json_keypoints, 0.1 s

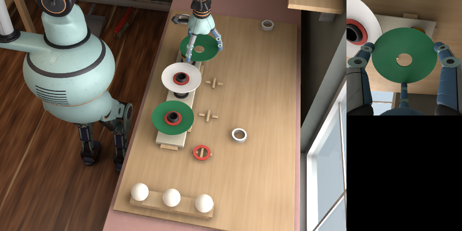R 51 -472 158, -1 -1 -100, 93 -38 0, 136, tips 0 -77 148, 67 37 148, -64 37 149. Base. Camera -1001 -625 1187, 57 14 -81, 23 -97 -1
{"arm": {"points": [52.0, -470.7, 278.5, -20.8, -442.1, 158.7, 123.3, -501.1, 158.3], "thumb": [0.0, -76.8, 148.2], "index": [66.9, 37.3, 147.9], "middle": [-64.4, 36.7, 148.9]}, "base": [0.0, 0.0, 0.000]}

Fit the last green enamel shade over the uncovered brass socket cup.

{"arm": {"points": [73.9, -438.7, 274.2, 10.5, -407.1, 154.5, 136.3, -469.7, 153.9], "thumb": [1.0, -46.8, 152.1], "index": [30.3, 13.0, 150.9], "middle": [-29.9, 16.1, 151.9]}}
